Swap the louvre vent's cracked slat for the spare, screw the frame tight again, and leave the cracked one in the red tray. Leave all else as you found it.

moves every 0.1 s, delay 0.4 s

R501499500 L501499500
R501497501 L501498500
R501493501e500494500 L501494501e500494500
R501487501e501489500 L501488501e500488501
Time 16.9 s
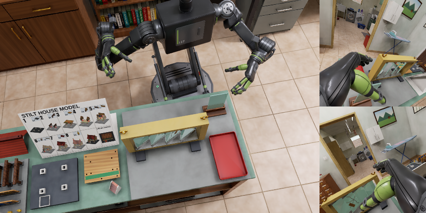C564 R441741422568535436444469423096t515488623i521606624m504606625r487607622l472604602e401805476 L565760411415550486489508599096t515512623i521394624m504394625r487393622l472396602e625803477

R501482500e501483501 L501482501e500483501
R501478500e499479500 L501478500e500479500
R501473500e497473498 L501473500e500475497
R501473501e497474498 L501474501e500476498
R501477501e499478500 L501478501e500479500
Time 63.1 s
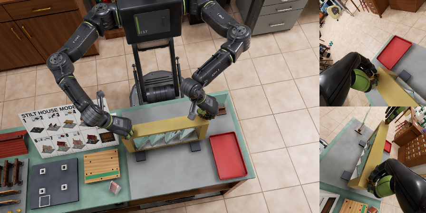C564 R443761353485599499599515496012t515533625i521560625m504561625r487561622l472563609e380716413 L533761369485599502402485512012t515466624i521439625m504440625r487439622l472437609e565704428

R501498500497512495500 L502499502500496496500
hold
hold
hold
hold
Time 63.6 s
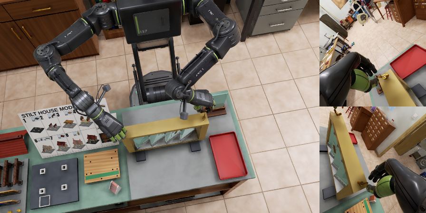C564 R441759349509599492576488437012t515533625i521560625m504561625r487561622l472563609e367717424 L533759373512599501401512492012t515466624i521439625m504440625r487439622l472437609e552696425

hold
hold
hold
hold
R500502501t500498499i500502500m500502500r500502500l500502500 L500503501500497500500t500502501i500498501m500497500r500498500l500498500
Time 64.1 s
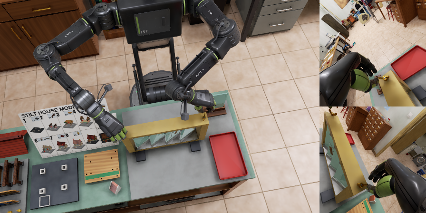C564 R441759349509599492576488436012t515533625i521560625m504561625r487561622l472563609e366717424 L533759373512599501401512492012t515466624i521439625m504440625r487439622l472437609e552696425

R499505501500499500500 L498506500500494500500
R500508501t500498500 L498508500500495500500t500502500i500499500
R501508501500499500500 L499509500500497500500
R501508502 L501509501
R501507502 L502507502
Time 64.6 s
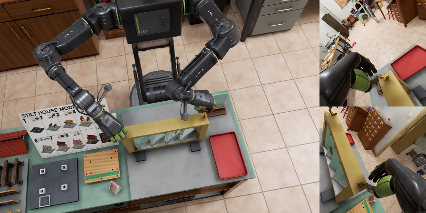C564 R441760349509599492576488437014t515533624i521561625m504562625r487562622l472564609e366718424 L533760373512599502401512489014t515468624i521438626m504439625r487438622l472436609e551698424

R501505502 L501504502
hold
hold
hold
hold
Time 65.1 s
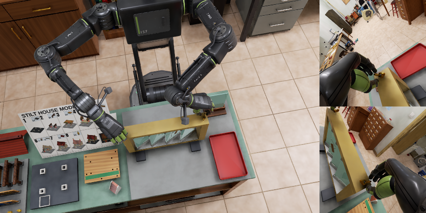C564 R441765349509599492577488438016t515531624i521562625m504562625r487563622l472564609e366720424 L532765372512599502402512485016t515469624i521438625m504437626r487437622l472435609e550701423

hold
R503498501 L503499501
hold
R502498501
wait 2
Rt500505500i500496500m500496500r500494500l500495500 Lt500495500i500505500m500506500r500506500l500505500
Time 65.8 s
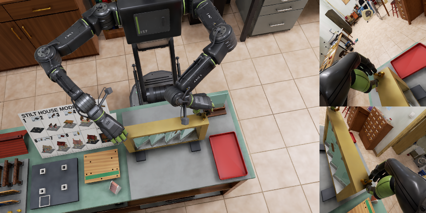C564 R441765349509599492577488438016t515531624i521562625m504562625r487563622l472564609e367720423 L532765372512599502402512485016t515469624i521438625m504437626r487437622l472435609e550701423

hold
Rt500505500i500496500m500496500r500494500l500495500 Li500505500m500506500r500506500l501505500
Rt500505500i500496500m500496500r500494500l500495500 Lt500496500i500505500m500506500r500506500l501505500
Rt500505500i500496500m500496500r500494500l500495500 Lt500496500i500505500m500506500r500506500l500505500
Rt500505500i500495500m500496500l501495500 Lt500496500i500506499l500505500
Rt500505500i500495500m500496500 Lt500496500
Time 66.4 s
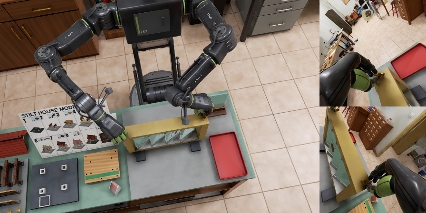C564 R441765349509599492577488438008t515536624i521558625m504559625r487557622l472560609e367720423 L533765372512599502402512485007t515464624i521443625m504443626r487443622l472440609e550701423

Rt500502500i500499500r500498499l500497500 Lt500497499i500502499m500501499r500504499l500506500
Rt501506498i500497499m500501500 Lt501493497i499504498m500502498
Rt501508497i500496498m500501500 Lm500501499r500503500
L500499502500499500500t501494498i499506498m500502500
R501498501500498500500t501508498i499494498m500498500r500498500l500498500 L500499502500497500500t501495499
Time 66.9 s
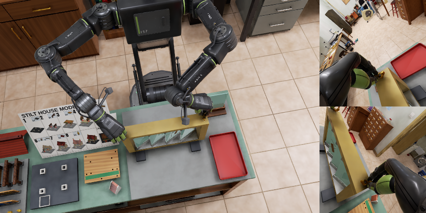C564 R442765349509599492577488438000t515540625i521555626m504553625r487551622l473553609e367720423 L533765372512599502402512485000t515461625i521446626m504449625r487450622l472447609e550701423

R502497501500495500500t501507498i499493498m500498499 L500498502500495500500
R502496501499492500500 L500496501500493500500
R502494501499491500500 L499495501500492500500
R502493501500492500500 L500494502500492500500e490498498
R502490501500494500500 L500491502500494500500e491492501
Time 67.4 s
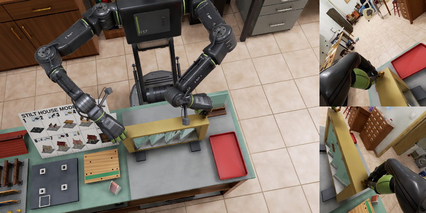C564 R442765349510599493579488440000t515542625i521555626m504552625r487549621l472550609e367720423 L532765372512599503403512481000t515460624i521446626m504451625r487453622l472451609e549701423

R501486501 L500485502e493489502
R501486502 L501486502e496491502
R501492502
L502498501
hold
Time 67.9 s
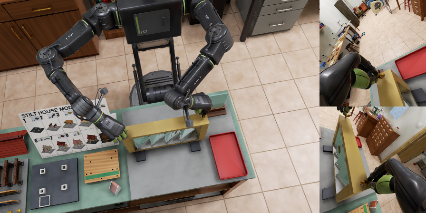C564 R442761349511599493586488451000t514542624i521555626m504552624r487548621l472550609e369720422 L532761372512599504406513470000t514460624i521447625m504451625r487453622l472451609e546699423

hold
hold
R500498513500509501500 L493498510499517500500
R500497525500518501500 L485498518499534500500
R501496532500521500500t503507498 L482496523500540501500
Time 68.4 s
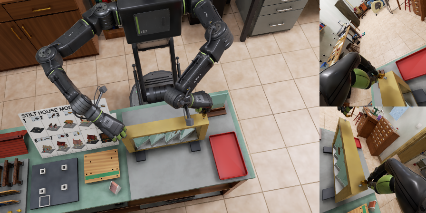C564 R442759349511599493586488451000t514542624i521555626m504552624r487548621l472550609e369719422 L532759372512599504405513470000t514460624i521447625m504451625r487453622l472451609e545697423

R502496532500521500500 L483496523500540501500e519481514
R502497529501521500500 L484497521500540500500e519483515
R501498528501521500500 L484498520500540500500e520488515
R501499528501521500500 L483498520500540500500e523491515
R501498528500521500500 L483498520500539501500e524493516
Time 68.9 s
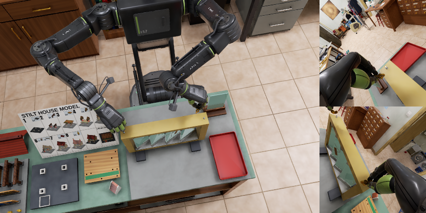C564 R442758361508599491569488428000t515542625i521555626m504552624r487548621l472550609e361716429 L525758380512599497404512525000t514460624i521447625m504451625r487453622l472451609e555689429

R502500527500520500500 L485501520500537501500e524498515
R501505525501518501500 L487505518500534500500e524503513
R501513521501515501500 L489513515500529500500e521508508
R501522517500512500500 L491522512500523501500
R501531512500509500500 L494532508500516501500
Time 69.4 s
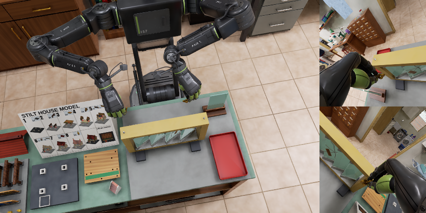C564 R442758375505599488536488408000t515542625i521555626m504552624r487548621l472550609e359715432 L515758390506599490446512583000t514460624i521447625m504451625r487453622l472451609e567684437

R501540508501506500500 L496540505500510500500
R501547505 L499548504500505500500e496530484
R500552503 L500553503e492534482
R500553502 L500554502e492541483
R500554501 L501554501e500553489
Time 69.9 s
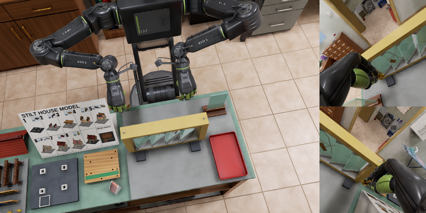C564 R442772383502599489516488402000t515542625i521555626m504552624r487548621l472550609e361720429 L510772396502599488482512598000t514460624i521447625m504451625r487453622l472451609e573693437

R500554501 L502554501500500500500e500553493
R501552502 L502553501
R501547501499501500500e511523496 L501548502e502551502
R500542501e511520496 L501542502e505551508
R500531501 L502532501e502535507
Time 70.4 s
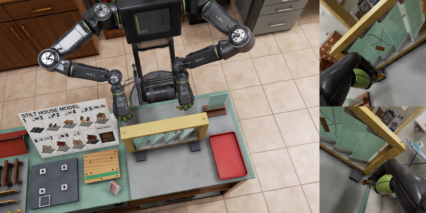C564 R442803384502599489516489402000t515542625i521555626m504552624r487548621l472550609e364734427 L510802396502599489484511598000t514460624i521447625m504451625r487453622l472451609e571717429

R500522502 L501523501e498520503
R501514502 L501515501e497511501
R500510501 L500509501
L500504501
hold
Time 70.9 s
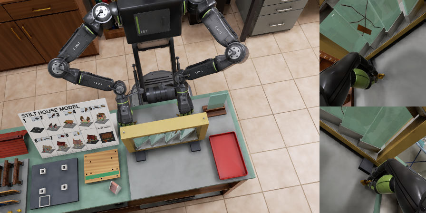C564 R442823384502599489515488402000t515542625i521555626m504552624r487548621l472550609e369744426 L510823396501599489484511598000t514460624i521447625m504451625r487453622l472451609e571738431

hold
hold
hold
hold
R500499500
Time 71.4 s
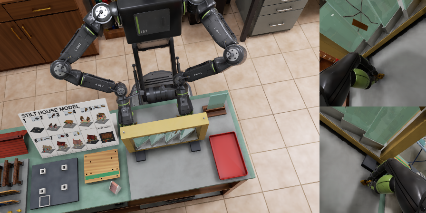C564 R442826384502599489515488402000t515542625i521555626m504552624r487548621l472550609e370745426 L510826396501599488484512598000t514460624i521447625m504451625r487453622l472451609e570740432

hold
hold
R500499501
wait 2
Rt502503499i499496499 Lt501497499i500503499
R501498501t499500500i500499500 L501499501t500501500i500501500
Rt500498500i500502500m500502500r500502500l500502500 Lt500502500i500498500m500498500r500498500l500498500
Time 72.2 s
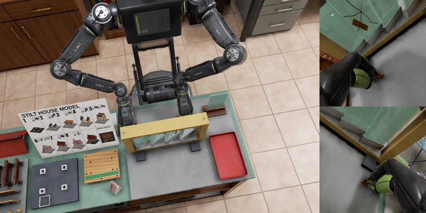C564 R442826384502599489515488402000t515542625i521555626m504552624r487548621l472550609e370745426 L510826396501599489484512598000t514460624i521447625m504451625r487453622l472451609e570740432

Rt500496500i500504500m500505500r500505500l500505500 Lt500504500i500496500m500495500r500495500l499496500
Rt501489500i500512500m500511501r500511500l500512500 L500498501t500510500i500489500m500486500r499481502l500487500
R500498501t500478500i500520499m500517501r500521501l500522500 Lt501522500i500479500m500478501r499474500l500476500
Rt500470500i500527499m500528501r500532501l501527501 Lt501530500i500471500m500468501r500466499l501473502
R500497501t500473499i500524499m500523501r500526501l499528499 L500497500t501526500i500474500m500475501r501475499l501471499
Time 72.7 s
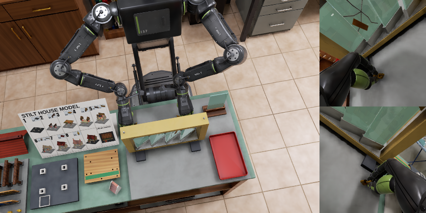C564 R442826384502599489515488402000t514540625i521556626m504553624r487549621l472551609e370745426 L510826396501599489484511598000t514462624i521445626m504450625r487452622l472450609e570740432

R501494501t500483499m500519500l500517498 L500494500m500482500r501485499l500484498
R501489500i500509499r500510499l501508498 L501490501m500491499r501493500l500490497
R500482499i500508500l501503499 L501483501m501494499r500497500l500495498
R501473501i500503500 L501473500m500498500e505482499
R506460502501500496500l500502500 L501460501500500504500e515473504
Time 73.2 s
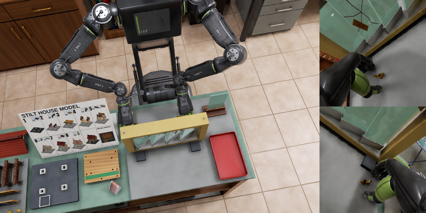C564 R442826384502599489515489402062t515507625i521584626m504584626r487584623l471587610e369745426 L510825396501599489484511598066t515494625i521411626m504416626r487413622l472413610e570739431

R511451503503499492500i500498500 L501450502500501509500e522469511
R512446504504499491500i500499500 L501446502500501511500m500501500e527467516
R513446504504499491500 L502446502501501510500
R513446503503499490500e492475504 L502446502501501510500e524469520
R513447503504499490500 L502447501500501511500e522470523
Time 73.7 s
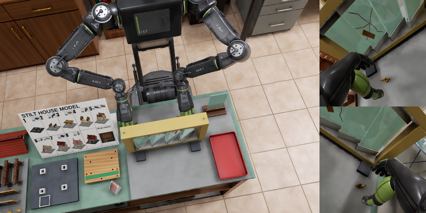C564 R443811384506599490515489402074t515502624i521592625m504591625r487592622l472593608e365737427 L510811396497599489483511598075t515498624i521408626m504408626r487408622l472407608e577728434

R512449500504499490500 L502449498500501511500e518473523
R512453496503499490500 L502452494500501510500
R511460488502499491500 L504460487500501509500
R510468479502499491500 L506468478499501509500
R510477468502499491500 L508477468498500509500
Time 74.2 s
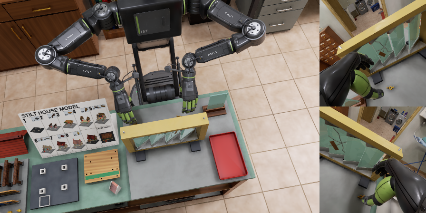C564 R451781385525597497515493401074t515502624i521592625m504591625r487592622l473591608e361724430 L510782397477597489483507598074t515498624i521408626m504409626r487408622l472407608e589712445

R508485461501499491500 L508485461498500509500e499498500
R507493459500500492500 L509492459498501508500
R505498462500500493500 L508497462498501506500
R504502470500500495500 L506503471498500505500
R502506479500500496500e509502491 L504507479498499504500
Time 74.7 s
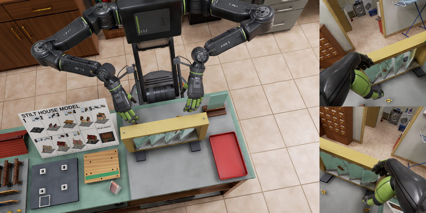C564 R457764374541591502516495401074t515502624i521592625m504591625r487592622l473591608e363720427 L512764385461591488484506598074t515498624i521408626m504409626r487408622l472407608e593707451

R501512489 L503511488499499502500
R501514495 L502515496
R500517499 L501517500
R500516500 L500516501
R500510501 L500510501
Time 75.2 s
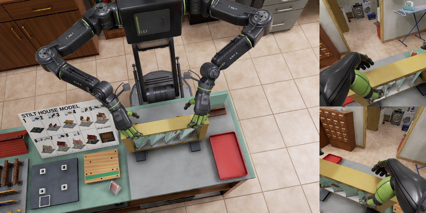C564 R460765357550587503516494401074t515502624i521592625m504591625r487592622l473591608e368721423 L515765367452586486484506598074t515498624i521408626m504409626r487408622l472407608e591711448

hold
R500500502l499502499
hold
R500499502l499503499
hold
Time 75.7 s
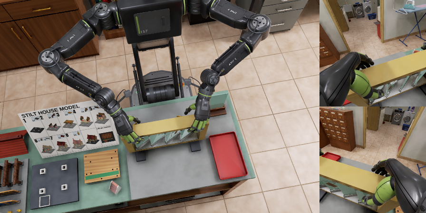C564 R460772356550587503516494401074t515502624i521592625m504591625r487592622l473591608e368724422 L515772366451586486484506598074t515498624i521408626m504409626r487408622l472407608e591715447

hold
L499499501
Rl500499500
hold
hold
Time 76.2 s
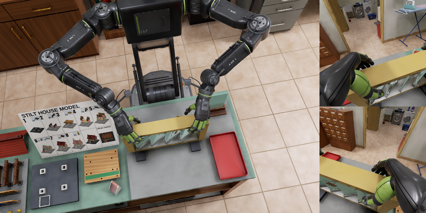C564 R460772356550587503516494401074t515502624i521592625m504591625r487592622l472594607e368725422 L515772366451586486483506598074t515498624i521408626m504409626r487408622l472407608e591715447

Rt500506500i500495500m500495500r500495500l500490502 Lt500495500i500503500m500505500r500504500l500510502
hold
Rt500505500i500495500m500495500r500495500l500492501 Lt500495500m500505500r500504500l500508501
Rt500505500i500495500m500495500r500495500l500495500 Lt500495500i500503500m500505500r500504500l500505500
Rt500505500i500495500m500495500r500495500l500496500 Lt500495500m500505500r500505500l500499500
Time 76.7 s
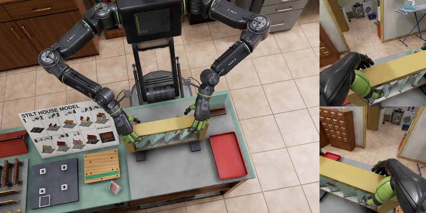C564 R460772356550587503516494401072t515503624i521590625m504590625r487590622l472590608e368725422 L515772366451586486483506598072t515497624i521409626m504410626r487409622l472409608e591715447

Rt500505500i500495500m500495500r500495500l500495500 Lt500496500i500503500m500505500r500505500
Rt500499500i500495500m500495500r500495500l500501500 Lt500496500i500503500m500505500r500505500
Rt500499500i500495500m500498500r500495500 Lt500501500i500503500m500501500r500505500
Rt501519498i500492499m500496499r500496500l500499500 Li500503500r500505500
Rt503539491i499483497m500491498r500496499 Li500504500r500500499
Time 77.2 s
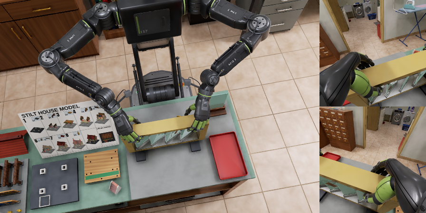C564 R460772356550587503516494401056t515511624i521582625m504582625r487582622l472580609e368725422 L515772366451586486484506598059t515489624i521414626m504418626r487417622l472416609e591715447

Rt505552482i499475494m500487496r501493499l500497500
Rt505550482m500486496l500497500 Li500504500r500499500
Rt505551481i500472493m501483496l500496500 Lt500491499i500504499m500503499r500501500
Lt501471495i500514498m500508498r500503500l500501500
Lt504455487i500524495m501513497r500506499l500502500
Rm500484496l500496500 Lt505451484i500527494m501515497r501507499l500502500
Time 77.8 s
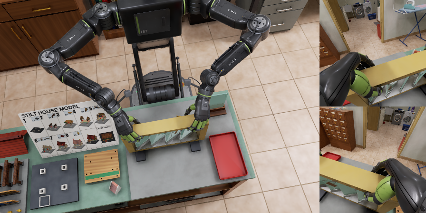C564 R460772356550587503517494402051t515513624i521580625m504580625r487579622l472580609e368725422 L515772366451586486483506598057t515491624i521419626m504419626r487419621l472415609e591715447

Lt505450482i499529493m501518496l500502500
R501498501 L500497501i499530493m500518496r501507499l500502500
R501496501 L500496501l500502500
R500494501 L500494501r500507499l500502500
R500491501 L500491501e499492500
R500488502r500493499l501495500 L500488502
R500486502 L500486502
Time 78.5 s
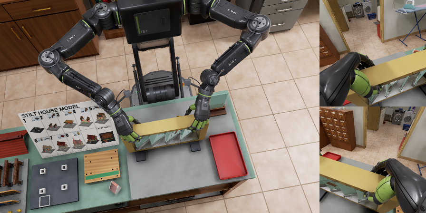C564 R460772356550587503517494402051t515513624i521579625m504580625r488578622l472579609e368724422 L515772366452586487484506598051t515487624i521420625m504420625r488420621l472418609e591715447

R500483501 L500483501
R500483501 L500482501
R500483501e500492499 L500483502
R500487501e501493498 L500487502
Re502496500
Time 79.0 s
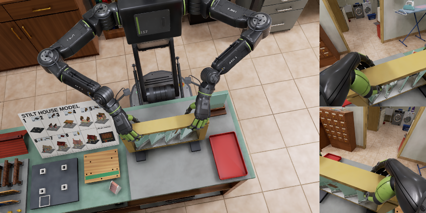C564 R460767356550586503517494402051t515513624i521579625m504580625r487578622l473579609e368723422 L515767366451586487484506598051t515487625i521421625m504421625r487420621l472419609e591711448

hold
hold
hold
R496498520499502500500 L495498520
R491499539 L491499539
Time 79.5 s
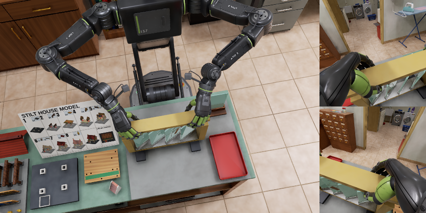C564 R460762356550586503517494402051t515513625i522579625m504579625r487578622l473579609e368720422 L515762366452586487484506598051t515487625i521421625m504421625r487420621l472419609e591708448

R489499548 L488500548
R489501547 L488502547e508504511
R490508542 L490508542e507505509
R492515536 L491516537e505511505
R494525531 L493527532e504518502
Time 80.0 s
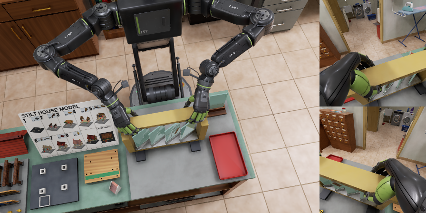C564 R458762366551586502516493401051t515513625i522579625m504579625r487578622l473579609e361721430 L513762376452586486484507598051t515487625i521421625m504420625r487420621l472419609e595710453

R496534528 L495535528e504523501
R496540526 L496540526
R496542525 L496542525
R497543525 L496544525
R497543525 L497545525t506449481r501507499l500502500e499532503
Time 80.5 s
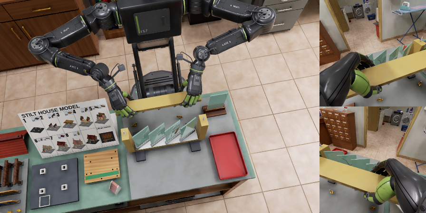C564 R453771386550586502516493402051t514513625i522579625m504579625r487578622l473579609e353725440 L508771397452586486483507598051t515487625i521421625m504421625r487420621l472419609e597718456

R497543523 L497544525e496531503
R497542521 L497543522e496531504
R498540516 L498541517e494528503
R499536510 L499537512
R499532505e508516496 L499532506
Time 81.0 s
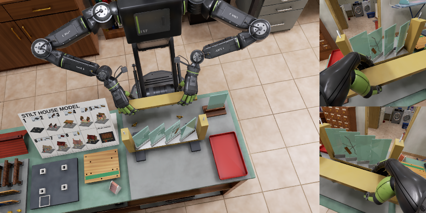C564 R451795400551586503516494402051t514513625i522579625m504579625r487578622l473579609e352735445 L506795410451586486484507598051t515487625i521421625m504421625r487420621l472420609e597736457

R500527502 L500528503
R500521501 L500522502
R500515501t507552480r501493499l499495501 L500516501
R500511500 L500511501
R500508500 L501508501
